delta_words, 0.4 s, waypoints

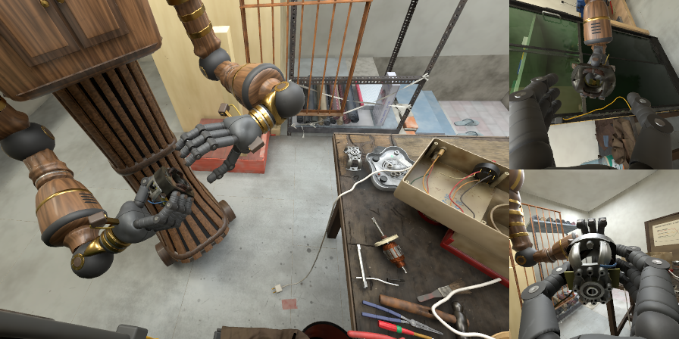R -206 404 286, 78 -39 49, 55 8 -83, 58, tips 0 -39 145, 23 36 146, 0 36 146, -23 36 146. L -145 383 326, -81 27 -52, 18 96 21, 105, tips 0 62 145, 23 -61 147, 0 -61 147, -23 -61 147. Camera 1370, -6 78 62, 100 8 0

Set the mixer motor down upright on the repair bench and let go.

R up 1 close 15t500530493i500483497m500482497r500482496 L left 14 down 4 near 8 tipaway 0t500500500i500500500m500500500r500500500
